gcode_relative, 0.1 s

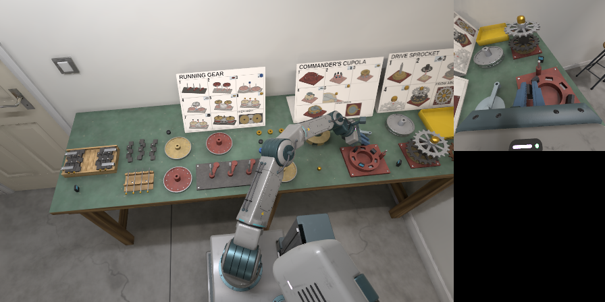R -569 -473 96, -82 18 -55, 21 98 1, 11. Base. Camera 97 170 1127, -2 -53 -84, -100 8 -3

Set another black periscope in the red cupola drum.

G91 G1 X-1.2 Y0.6 Z-2.6 A0.0 B0.0 C0.0 S0.3
